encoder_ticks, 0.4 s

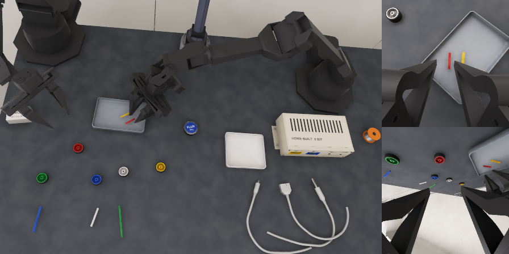R joints 2 -9 138 70 44 -107, 381 -325 114, 38 67 -64, -86 51 2, 50. L joints 73 51 51 -21 50 -147, 303 -146 34, 39 -37 -84, -74 -67 -6, 28. Camera 695 -54 844, -43 8 -90, -11 98 14
2072,1944,3622,2842,2547,826,50,2882,2632,2628,1813,2623,381,28

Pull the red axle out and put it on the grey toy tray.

2072,1943,3622,2842,2547,826,49,2874,2508,2719,1824,2645,362,50
